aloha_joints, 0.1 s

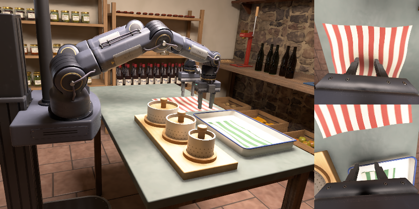R joints -10 69 3 43 -24 73 -70, 658 -92 65, 0 0 -100, 100 -1 0, 46. L joints -11 68 -6 43 -16 73 -77, 662 121 66, 0 0 -100, -100 1 0, 46. Torso joints 538. Base. Camera 99 -1077 417, 29 91 -31, 95 -29 5
[-0.185, 1.195, -0.097, 0.746, -0.272, 1.266, -1.342, 0.42, -0.175, 1.208, 0.053, 0.752, -0.413, 1.272, -1.221, 0.42, 0.538, 0.000, 0.000, 0.000]

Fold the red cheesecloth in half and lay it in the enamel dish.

[-0.186, 1.195, -0.097, 0.746, -0.272, 1.266, -1.341, 0.42, -0.173, 1.208, 0.053, 0.751, -0.413, 1.273, -1.222, 0.42, 0.538, 0.000, 0.046, 0.047]
